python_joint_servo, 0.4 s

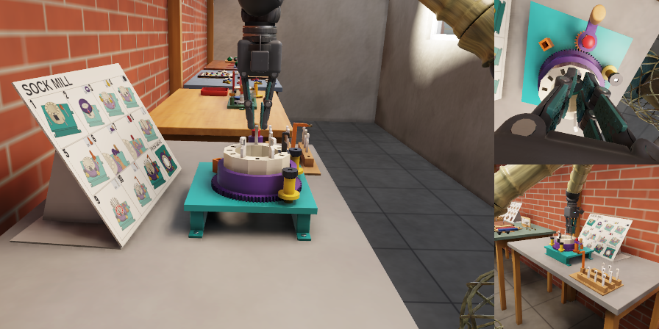R joints 134 28 49 111 -57 -65 -32, 663 -71 185, -1 0 -100, -100 -4 1, 12. Torso joints 545. Base. Camera 657 751 346, 3 -95 -30, -100 -4 3
arm.servo_j([2.342, 0.491, 0.854, 1.941, -0.987, -1.131, -0.551])
arm.gripper.move(0.012)
torso.move(0.545)
base.move(0.000, 0.000, 0.000)

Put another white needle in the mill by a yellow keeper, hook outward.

arm.servo_j([2.405, 0.616, 0.825, 1.978, -0.998, -1.197, -0.617])
arm.gripper.move(0.016)
